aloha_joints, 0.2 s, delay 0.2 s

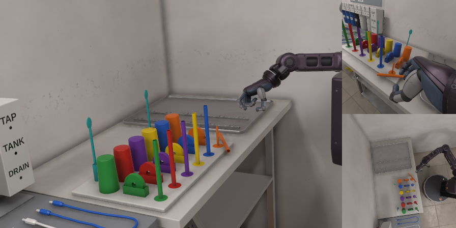R joints 89 59 -85 108 106 -45 20, 491 -91 116, -19 47 -86, 85 52 10, 17, tips 14 18 90, 14 58 92, 5 36 63, -8 34 55, -18 32 50. Torso joints 525. Base. Camera -415 994 555, 74 -61 -29, -66 -75 -9
[1.556, 1.021, -1.489, 1.879, 1.845, -0.778, 0.358, 0.21, 0.014, 0.018, 0.090, 0.014, 0.058, 0.092, 0.005, 0.036, 0.063, -0.008, 0.034, 0.055, -0.018, 0.032, 0.050, 0.525, 0.000, 0.000, 0.000]

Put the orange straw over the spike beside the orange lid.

[1.542, 0.767, -1.554, 1.667, 1.726, -0.834, 0.147, 0.19, 0.014, 0.021, 0.090, 0.014, 0.059, 0.091, 0.005, 0.037, 0.063, -0.008, 0.034, 0.056, -0.018, 0.032, 0.049, 0.527, 0.000, 0.000, 0.000]
